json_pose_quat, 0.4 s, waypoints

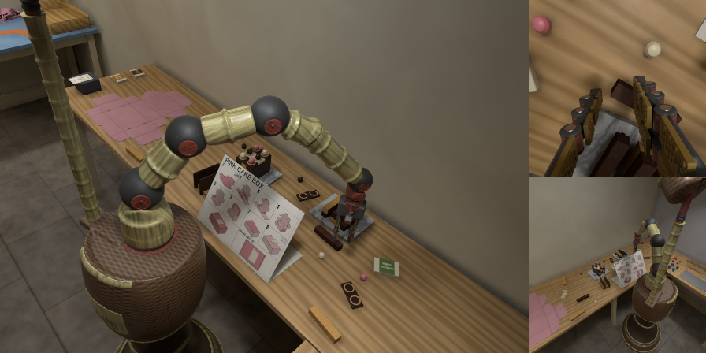R 512 -496 112, 1 1 -100, -28 96 1, 37. Base. Camera -511 -721 1222, 66 38 -65, 54 -84 7
{"arm": {"position": [0.512, -0.496, 0.112], "rotation": [0.003, -0.140, 0.990, 0.003], "gripper": 0.037}, "base": [0.000, 0.000, 0.000]}

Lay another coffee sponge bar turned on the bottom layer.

{"arm": {"position": [0.391, -0.542, 0.103], "rotation": [0.001, -0.310, 0.951, 0.003], "gripper": 0.040}}
